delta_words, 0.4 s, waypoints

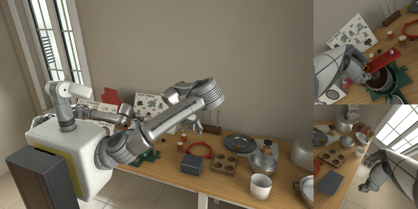R 143 655 1019, 0 100 0, 90 1 -44, 69, tips 12 8 134, 26 93 135, 7 93 135, -11 44 71. L -163 794 1289, 0 100 1, -43 1 -90, 26, tips 15 -28 134, 26 -70 135, 6 -71 136, -11 -47 60. Base. Camera 995, -3 43 90, 100 6 0

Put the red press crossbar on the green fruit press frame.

R right 0 close 1t500500500i500500500m500499500r500500500 L left 1 down 1 tipaway 0 open 2t500501500i500499501m500499500r500500500 B500500500
